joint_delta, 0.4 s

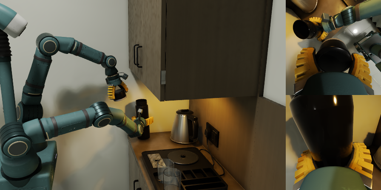R joints -18 84 16 60 115 39 13, 681 324 125, 41 91 1, 91 -41 6, 75. L joints -61 29 -82 105 18 50 101, 532 266 300, 27 0 -96, -78 -59 -22, 75. Torso joints 169. Camera 341 -1384 733, 19 95 -25, 98 -20 0

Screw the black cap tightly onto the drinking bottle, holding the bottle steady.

R524437446600354620522490 L545542544483528439502490
